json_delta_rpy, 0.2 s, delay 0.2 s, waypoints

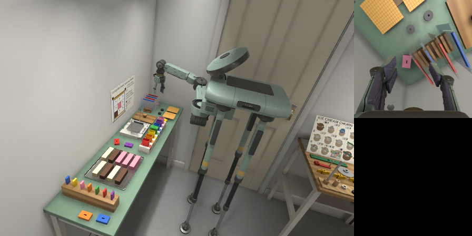R 642 -387 162, -1 1 -100, 59 81 0, 65. Base. Camera 173 1206 947, 14 -84 -53, -96 -25 14

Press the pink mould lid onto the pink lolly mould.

{"arm": {"position": {"x": 15.1, "y": -58.1, "z": -50.0}, "rotation": {"roll": -0.5, "pitch": -0.3, "yaw": -6.9}}, "base": {"forward": 0.0, "left": -0.8, "turn_left": 0.0}}
